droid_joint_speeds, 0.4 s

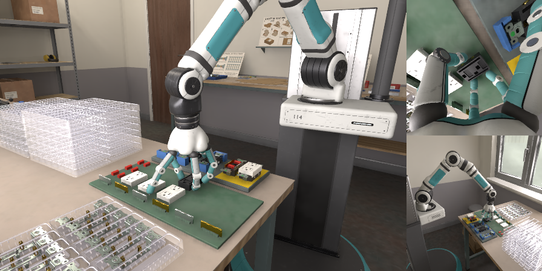R joints 30 36 103 -2 46 -108, 504 -260 776, -9 2 -100, 17 99 0, 53, tips 0 -34 146, 112 -37 129, 20 28 146, -21 28 147, -111 -36 130. Torso joints 573. Base. Camera 1071 61 1103, -85 -43 -30, -45 89 0

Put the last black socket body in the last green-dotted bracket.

[0.00, 0.00, 0.00, 0.00, 0.00, 0.00, 0.83, 0.000, 0.014, -0.004, 0.000, 0.000, 0.000, -0.007, -0.013, -0.002, 0.009, -0.013, -0.004, 0.000, 0.000, 0.000, 0.000, 0.000, 0.000, 0.000]
